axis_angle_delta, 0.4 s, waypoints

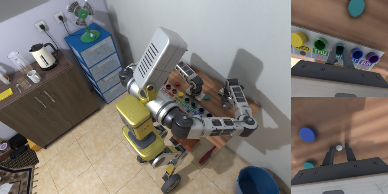R 491 -188 18, 0 0 -100, -11 -99 0, 33. L 340 -54 47, 0 0 -100, 9 -100 0, 22. Base. Camera -236 -494 1047, 29 56 -78, 78 -61 -15

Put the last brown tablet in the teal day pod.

right position: 0.1 0.1 -0.4; rotation: 0.57 -0.81 0.11 0.1
left position: 0.0 0.0 0.0
base: 0.0 0.0 0.0
